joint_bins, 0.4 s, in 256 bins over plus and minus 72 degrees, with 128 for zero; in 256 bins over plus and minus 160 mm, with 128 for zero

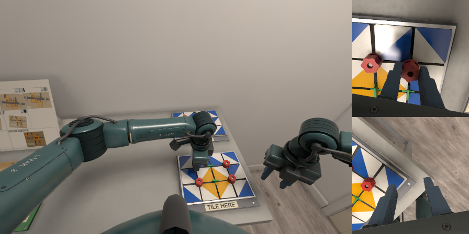R joints 45 76 -61 130 -107 85 83, 323 -300 118, 0 1 -100, -52 -86 -1, 42. L joints 68 0 -90 77 -111 85 165, 415 -79 57, -1 0 -100, 100 -6 -1, 25. Torso joints 488. Base. Head 0 42. Camera 113 0 572, 74 0 -67, 0 -100 0

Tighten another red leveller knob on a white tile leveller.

128 128 128 128 128 128 128 96 127 128 127 127 128 127 128 1 128 128 128 128 128 128
